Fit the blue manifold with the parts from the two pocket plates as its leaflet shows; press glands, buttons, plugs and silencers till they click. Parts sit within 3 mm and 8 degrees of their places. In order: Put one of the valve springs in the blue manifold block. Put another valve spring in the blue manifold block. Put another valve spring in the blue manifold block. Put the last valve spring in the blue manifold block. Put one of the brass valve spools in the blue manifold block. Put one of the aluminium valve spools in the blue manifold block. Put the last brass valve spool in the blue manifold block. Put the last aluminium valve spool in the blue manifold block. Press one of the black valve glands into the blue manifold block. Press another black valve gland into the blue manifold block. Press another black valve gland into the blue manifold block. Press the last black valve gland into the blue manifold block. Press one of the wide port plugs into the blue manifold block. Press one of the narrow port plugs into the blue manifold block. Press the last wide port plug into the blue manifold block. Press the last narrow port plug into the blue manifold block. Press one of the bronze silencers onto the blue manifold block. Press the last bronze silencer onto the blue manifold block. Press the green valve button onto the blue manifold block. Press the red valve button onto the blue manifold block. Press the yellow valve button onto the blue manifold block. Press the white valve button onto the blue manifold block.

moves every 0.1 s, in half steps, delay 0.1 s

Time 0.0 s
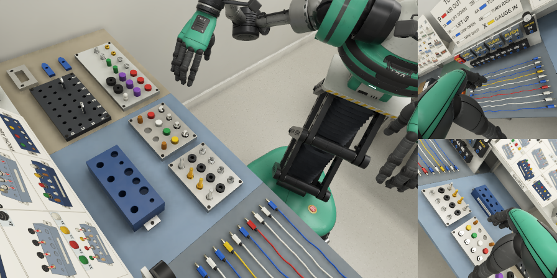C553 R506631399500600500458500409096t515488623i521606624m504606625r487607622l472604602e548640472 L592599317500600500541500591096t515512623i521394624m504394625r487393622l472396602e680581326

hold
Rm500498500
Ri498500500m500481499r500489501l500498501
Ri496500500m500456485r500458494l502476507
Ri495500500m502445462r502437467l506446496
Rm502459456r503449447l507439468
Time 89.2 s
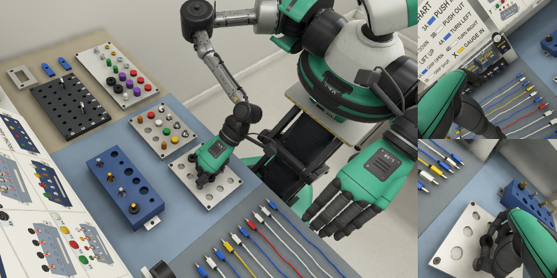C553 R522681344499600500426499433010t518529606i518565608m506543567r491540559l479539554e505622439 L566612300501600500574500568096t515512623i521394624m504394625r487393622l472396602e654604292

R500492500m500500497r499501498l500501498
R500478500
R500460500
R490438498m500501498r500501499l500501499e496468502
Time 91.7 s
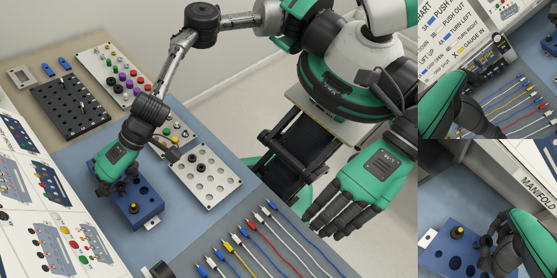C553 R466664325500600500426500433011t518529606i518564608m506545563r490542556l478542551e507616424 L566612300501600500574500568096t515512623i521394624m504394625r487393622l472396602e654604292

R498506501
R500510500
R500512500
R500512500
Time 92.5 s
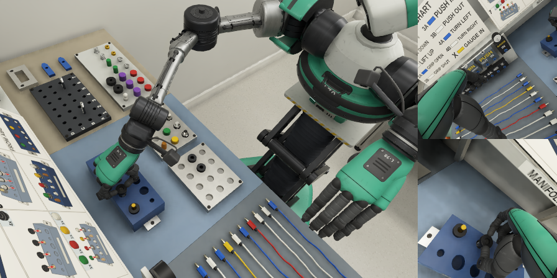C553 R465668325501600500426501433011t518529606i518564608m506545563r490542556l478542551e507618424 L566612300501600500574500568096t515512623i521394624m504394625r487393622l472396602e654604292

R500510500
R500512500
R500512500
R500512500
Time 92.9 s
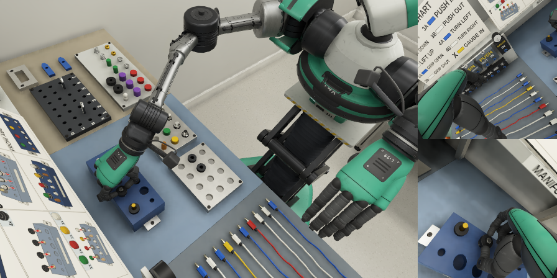C553 R465671325501600500426500433011t518529606i518564608m506545563r490542556l478542551e508619424 L566612300501600500574500568096t515512623i521394624m504394625r487393622l472396602e654604292

R501510502
R501508502
hold
hold
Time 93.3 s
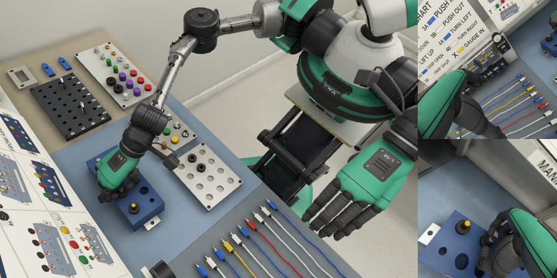C553 R465673325501600500426500433011t518529606i518564608m506545563r490542556l478542551e508620424 L566612300501600500574500568096t515512623i521394624m504394625r487393622l472396602e654604292

hold
R500504500t500511495i502488494m500500501r500500501l501499501
R500506500t501518490i504481489
R500512500t502522488i505478486
R500520500t502523488i505477486r500501499
R500528500m500500499l500501499
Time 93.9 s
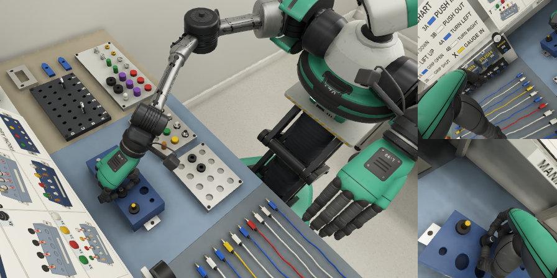C553 R465673325501600499426500433011t517529606i518565608m506545564r490542557l479541552e508620424 L566612300500600500574500568096t515512623i521394624m504394625r487393622l472396602e654604292

R500534500
R500534500t503523488
hold
hold
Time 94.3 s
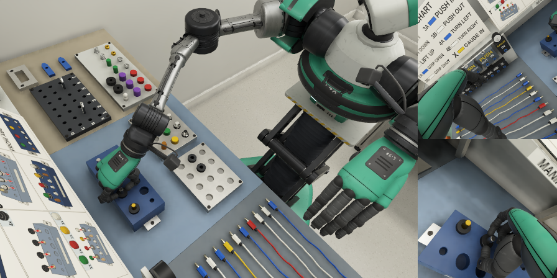C553 R465673325500600498426499433011t517529606i518565608m506545563r490543556l478542551e508621424 L567611300500600500574500568096t515512623i521394624m504394625r487393622l472396602e654604292

R500526500t501512495i502487494
R500518500t500500501i500499500
R500512500t500499500i500501500
R500506500t500498500i500501500e500492500
R500496500t500497501i500502501
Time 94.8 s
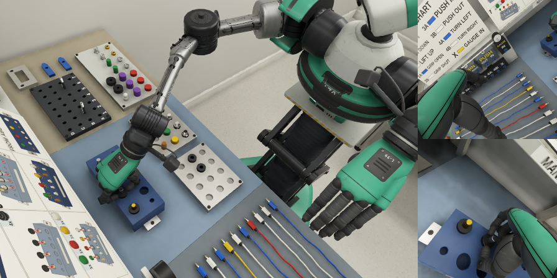C553 R465674325501600499426500433013t517528606i518565607m506545563r490543556l478542551e508620424 L566612300501600500574500568096t515512623i521394624m504394625r487393622l472396602e654605292

R500488500t499497500i499503501
R500476500t499495500i499504500
R503464501t500497500m500499503r500499502l500499502
R511460508t500499500m500499506r500497504l500499503
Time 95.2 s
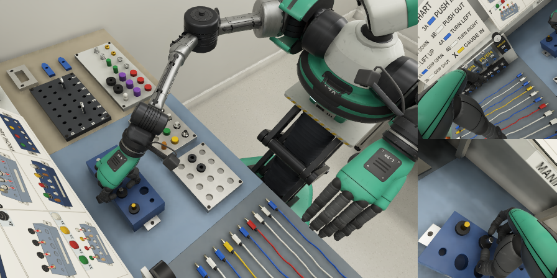C553 R466670325501600499426500433019t516523606i517570608m506545563r490543556l478542551e507618424 L566612300501600500574500568096t515512623i521394624m504394625r487393622l472396602e654604292

R526464516i500501500r500498506l501498506
R551476530m500500506r500499503l500499503
R576490542m500500505r500500502
R591496550m500500505r500500502l500500502e488492563
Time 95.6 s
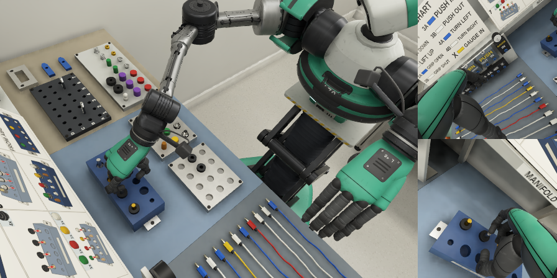C553 R475665330501600499426500433019t516523606i517570608m506544571r490541561l478540556e505616432 L566612300501600500574500568096t515512623i521394624m504394625r487393622l472396602e654604292

R597500551503500501500e491492557
R597500553r500500502e495494550
R597504553r500500502l500500501e496498545
R597506553502500499500l500500501e498500539
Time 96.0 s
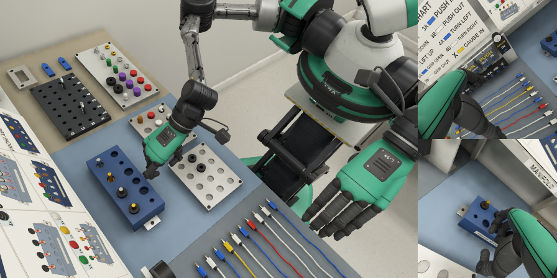C553 R495664341499600499426499433019t516523606i517570608m506544574r490540564l478540558e504615443 L566612300501600500574500568096t515512623i521394624m504394625r487393622l472396602e654604292

R597516551r500500502e500506530
R584538544l501499501e501514520
R566560536502500499500e502522512
R541566522
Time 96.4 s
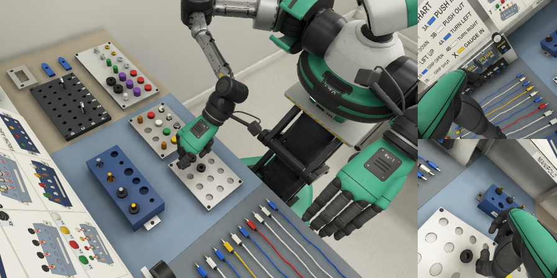C553 R512672350499600499426499433019t516523606i517570608m506544574r490540566l479539559e504618448 L566612300501600500574500568096t515512623i521394624m504394625r487393622l472396602e654604292

R519558510
R508544503
R503528501
R500512500
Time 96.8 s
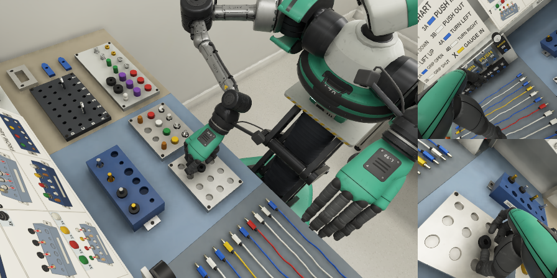C553 R515681351500600500426500433019t516523606i517570608m506544574r490540566l479539559e504622448 L566612300501600500574500568096t515512623i521394624m504394625r487393622l472396602e654604292

R500504500
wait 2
Rt500502500i500497500
Rt501505500i501495500
hold
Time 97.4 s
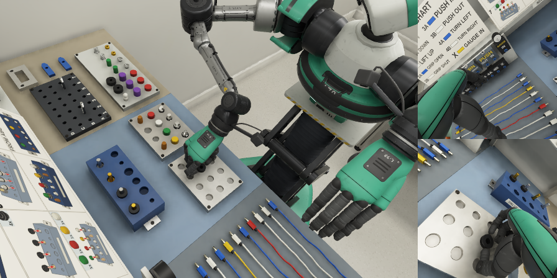C553 R515682351500600500426500433016t517525606i517568608m506544574r490540566l479539559e504622448 L566612300501600500574500568096t515512623i521394624m504394625r487393622l472396602e654604292

Ri501495500
Ri500495500
Rt500498500i500499500
Rt500501499i500498498m500500498r500500499l500500499
